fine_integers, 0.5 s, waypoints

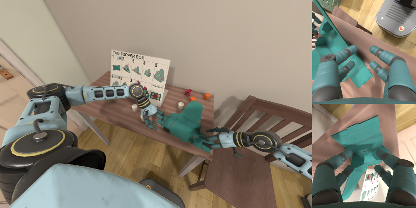R 451 -89 50, 12 64 -76, -89 40 21, 45, tips 19 -30 131, 19 31 131, -19 31 131, -19 -30 131. L 389 162 71, -9 -58 -81, -53 72 -45, 23, tips 19 19 131, 19 -21 131, -19 -28 131, -19 20 131. Base. Head 27 48. Camera 123 37 568, 59 31 -74, 46 -89 0
45119,-8905,5001,-13189,22157,7269,4456,1874,-3018,13139,1857,3058,13124,-1857,3064,13106,-1857,-3008,13140,38855,16221,7061,7289,-26752,8132,2285,1854,1851,13099,1857,-2053,13125,-1857,-2809,13106,-1857,2016,13094,0,0,0,4797,8376

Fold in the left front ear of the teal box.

44511,-8419,3710,-16563,19012,6437,4444,1874,-3064,13133,1857,3077,13116,-1857,3136,13108,-1857,-2977,13138,37473,16247,6186,1349,-28920,8836,517,1854,893,13100,1857,-1131,13124,-1857,-1886,13103,-1857,1094,13094,3,-1,0,4797,8376
